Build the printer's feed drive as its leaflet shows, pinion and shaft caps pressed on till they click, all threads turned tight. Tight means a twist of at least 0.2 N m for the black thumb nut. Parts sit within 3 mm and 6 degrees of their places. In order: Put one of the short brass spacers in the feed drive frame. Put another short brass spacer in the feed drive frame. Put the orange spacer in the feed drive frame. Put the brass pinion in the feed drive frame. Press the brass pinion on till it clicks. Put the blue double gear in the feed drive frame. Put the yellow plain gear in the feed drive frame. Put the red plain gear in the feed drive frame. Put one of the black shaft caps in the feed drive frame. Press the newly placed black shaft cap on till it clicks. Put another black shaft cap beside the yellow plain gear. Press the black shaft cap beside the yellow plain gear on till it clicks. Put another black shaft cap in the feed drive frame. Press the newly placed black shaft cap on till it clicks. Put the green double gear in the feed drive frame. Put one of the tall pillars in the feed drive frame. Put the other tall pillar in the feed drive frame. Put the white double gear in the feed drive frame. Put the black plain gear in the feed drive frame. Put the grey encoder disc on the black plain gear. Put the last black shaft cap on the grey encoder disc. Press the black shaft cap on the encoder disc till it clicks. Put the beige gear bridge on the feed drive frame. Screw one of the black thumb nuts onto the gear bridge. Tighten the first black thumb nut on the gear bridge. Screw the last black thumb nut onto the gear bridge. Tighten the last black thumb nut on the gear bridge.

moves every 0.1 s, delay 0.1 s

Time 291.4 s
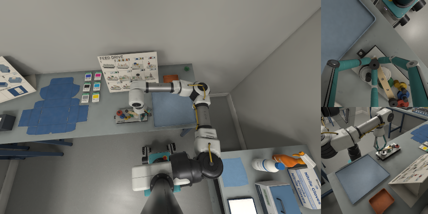C569 R471728325500600500405500470019t500484699i513508699m485508699e557666340

hold
hold
hold
R499498499500494500500t500508497i490495496m509492496
R499498499500486500500t500499500i500500501m500500501
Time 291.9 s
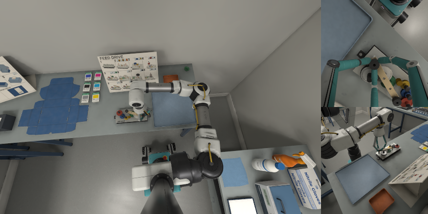C569 R471728325500600500404500472019t500484699i513508699m485508699e557666340

R499498499500466500500i501500500m499501500
R499498499501446500500t500499500i502501500m499501500
R499499499501431500500t500499500m499501499
R499500499500424500500t500498500i502501500m498501500
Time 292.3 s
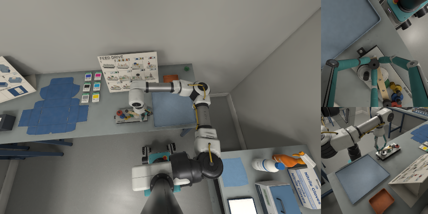C569 R471727325500600500423500437024t500481699i515509700m483509700e557665340

R499500499500422500500t500496500i503501500m497502500
R499499499500422500500t500497500
R500499499500422500500i502501500
R500499499500422500500i502501500
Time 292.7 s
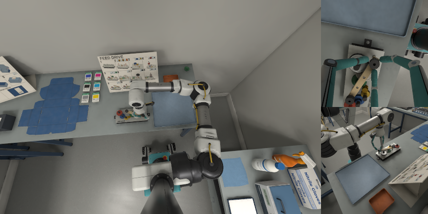C569 R471727325500600500498500400031t500478699i518510700m481511700e557663340

R499499499501421500500
R499499499501421500500
R499499499501421500500
R499499499500422500500
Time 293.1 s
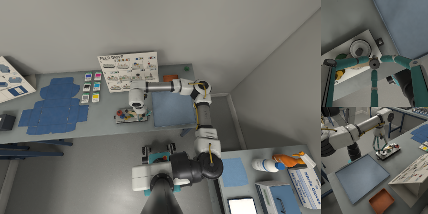C569 R471727325500600500576500435032t500478699i520511700m480511700e557661340

R499499499500422500500
R499499499500422500500
R500499499500421500500
R500499499500421500500
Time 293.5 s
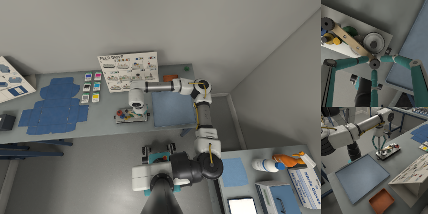C569 R471727325500600500598500517032t500478699i520511700m480511700e558660340

R499499499500421500500
R499499499500421500500
R499499499500422500500
R499499499500422500500
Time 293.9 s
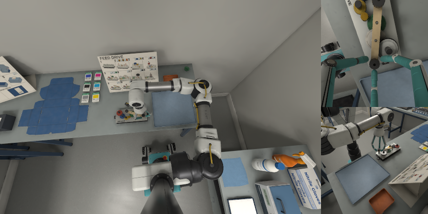C569 R471727325500600500549500587032t500478699i520511700m480511700e558659341

R500499499500422500500
R499499499500421500500
R499500499500421500500
R499500499500421500500
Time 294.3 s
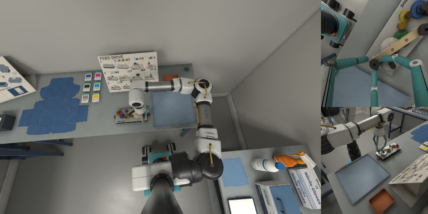C569 R471727325500600500464500593032t500478699i520511700m480511700e558658341

R499499499500422500500
R499499499500426500500
R499499499500446500500
R499499499500469500500
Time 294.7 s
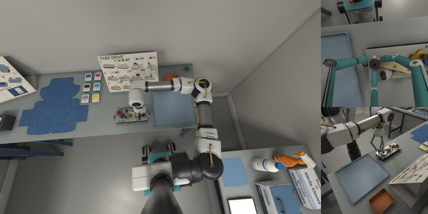C569 R471727325500600500406500534032t500478699i520511700m480511700e558657341

hold
hold
hold
hold
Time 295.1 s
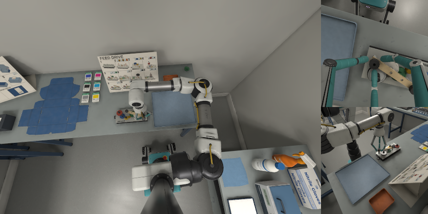C569 R471727325500600500401500516032t500478699i520511700m480511700e558657341

R499499498501501500500t500505500i495497500m504498500
R499499498500504500500t500510500
R499499499500513500500t500505500i495497500m504498500
R499500499500526500500t500499500i495497500m504498500
R499500499500543500500t500504499i496498499m504498499
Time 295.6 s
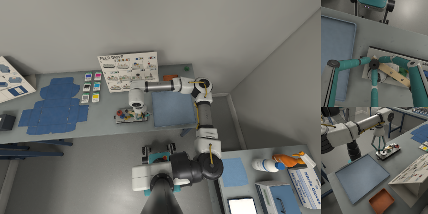C569 R471727325500600500403500524023t500483700i515508700m484509700e558657341

R499500499500558500500t500512496i488494495m510493496
R500499499500567500500t500517494i482492492m516489493e502499500
R500499499500572500500i482492493m516487493
R499499499500574500500t500515495
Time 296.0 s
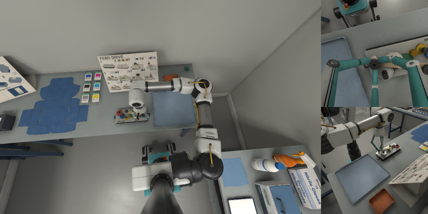C569 R471728325500600500436500577019t500484699i514507699m486510699e558657341

R499499499500574500500t500515495i481491492m516486492
R500499499500574500500m516485492
R500498499500574499500
R500498499500574499500
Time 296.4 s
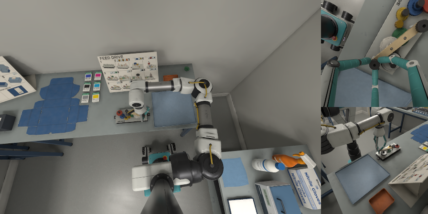C569 R471727324500600500513500599019t500485699i514507699m486510699e558658340

R500498499500574500500t500516495i479492492m516484492
R500498499500574500500t500517495i478491492m517483492
R500498498500574500500
R500498498500574500500i479491492
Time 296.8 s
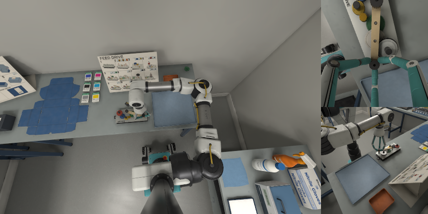C569 R471727325500600500582500557019t500484699i514507699m486509699e558659340

R500499498500574500500
R500498498500574500500
R499498498500574500500
R499498497500574500500
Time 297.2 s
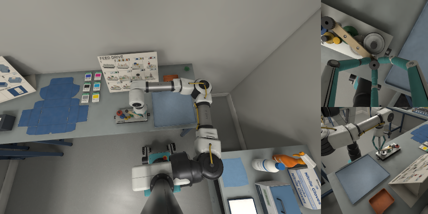C569 R471727325500600500597500478019t500484699i513507699m485509699e558661340

R499498497500574500500
R499498498500574500500
R498498498500574500500
R498498498500574500500
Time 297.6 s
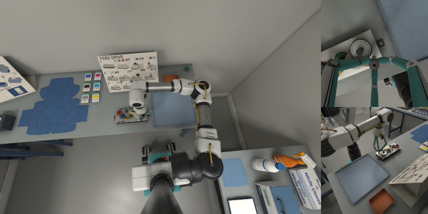C569 R471727325500600500549500413019t500484699i513507699m485509699e558662340

R498498498500574500500e500503500
R498498498499574500500
R498498499499574500500i480491492m518483491
R498498499500574500500
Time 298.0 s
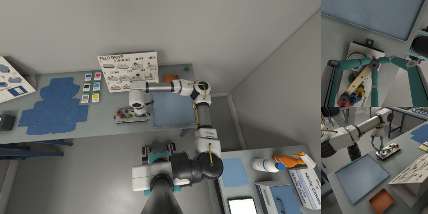C569 R471727324500600500469500405019t500484699i513507699m485509699e557664340

R498498499500573500500
R498498499500563500500
R498498500500549500500
R498498500500530500500
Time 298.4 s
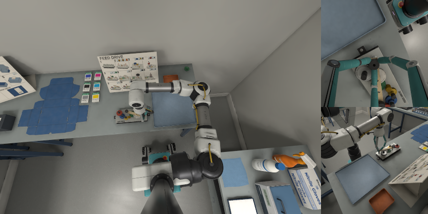C569 R471727324500600500411500454019t500484699i513507699m485508699e557665340

hold
R499498500500506500500
hold
hold
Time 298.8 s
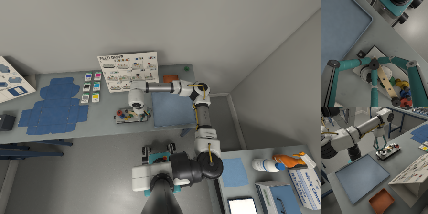C569 R471727324500600500404500472019t500484699i513507699m485508699e557666340

hold
R499498500501494500500t500509497i490495496m509491496
R499498500501485500500t500499500i500500501m500500501
R499498500501465500500i501500500m499500500
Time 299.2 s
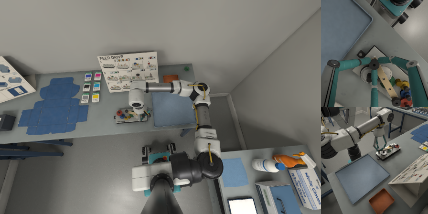C569 R471727324500600500406500467021t500483699i514508700m485509700e557666340

R499499499500445500500t500499500i501500500m499501500
R499499499500431500500t500499500i501500499m498501499
R499499499500425500500t500498500i502501500m498502500
R499499499500423500500t500495500i505502500m497502500
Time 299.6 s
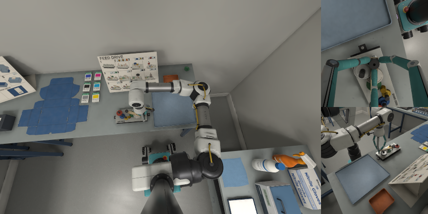C569 R471727324500600500447500415026t500481700i516509700m482510699e557664340

R499499499500422500500t500496500i504502500
R499500499500421500500
R499500499500421500500
R500500499501421500500
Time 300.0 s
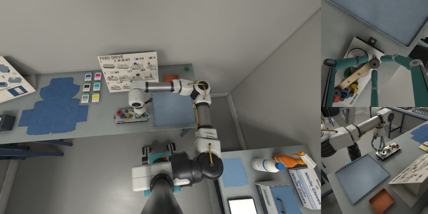C569 R471727324500600499531499405033t500477700i520511700m480511700e557662340

R500499499501422500500
R500499499500422500500
R499499499500422500500
R499499499500421500500
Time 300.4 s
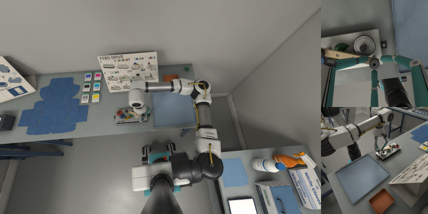C569 R471727325500600500593500464033t500477700i520511700m480511700e558661340

R499499499500421500500
R499499498500421500500
R499499499500422500500
R499499499500422500500
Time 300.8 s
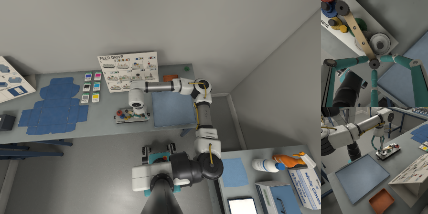C569 R471727324500600500587500549033t500477700i520511700m480511700e558660340

R499499499500422500500
R499499499500422500500
R499499499500421500500
R500499499500421500500
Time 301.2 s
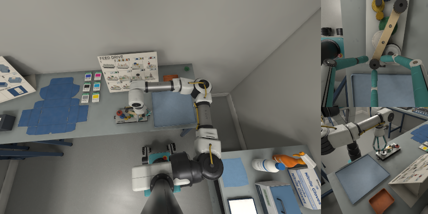C569 R471727324500600500518500598033t500477700i520511700m480511700e558659340

R500499499500421500500
R500499499500422500500
R499499499500422500500
R499499499500422500500e502495500
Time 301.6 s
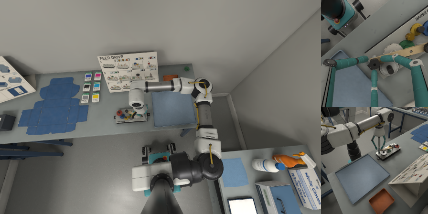C569 R471727324500600500435500576033t500477700i520511700m480511700e558658340

R499499499500426500500
R499499499500446500500
R499499499500469500500
hold
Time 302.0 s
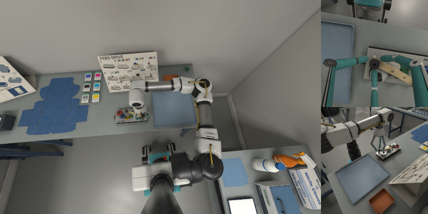C569 R471727325500600500402500520033t500477700i520511700m480511700e558656341

hold
hold
hold
R499499498500502500500t500505500i495497500m505497500
R499499498500504500500i491495500m509495500
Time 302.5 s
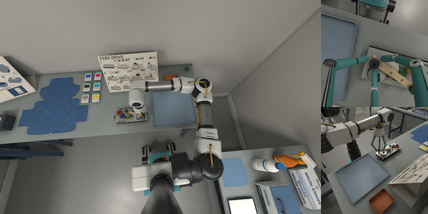C569 R471727325500600500401500517030t500478700i519511700m481511700e558656340

R499499498500513500500t500505500i495498500m504498500
R499500499500525500500t500505500i495498500m500500499
R500500499500540499500t500505499i493497498m507496498
R499500499500553499500t500513495i481490493m519488493
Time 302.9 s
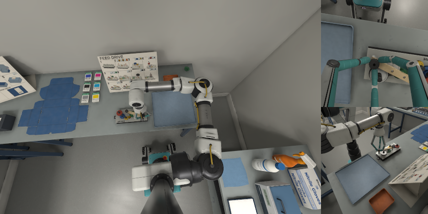C569 R471727324500600500408500539022t500483700i514508700m485510699e558657341

R499499499500561500500t500517493i476487489m525484490
R499499499500565500500m523484490
R500499499500566500500i476489490
R500499499500566500500i476490490
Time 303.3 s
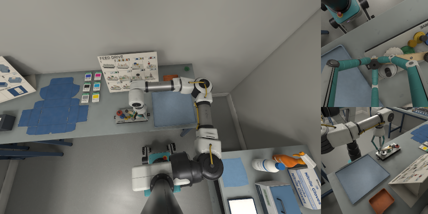C569 R471727324500600500455500589019t500484699i514506700m486510699e558658340

R500499499500566500500
R500499499500566500500m522483490
R500499499500566500500t500517494i474489489m523482489
R500499499500567499500t500519493i471488487m526481487
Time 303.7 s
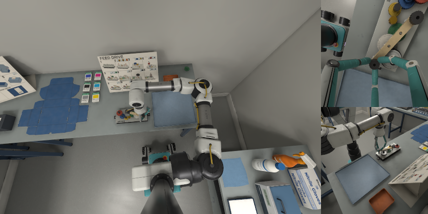C569 R471727325500600500527500596019t500484699i514507700m486509699e558659340

R500499498500567499500t500522492i468486485m529479485
R500499498500566499500t500523491i467485484m531479484
R500498498500566500500
R500498498500566500500
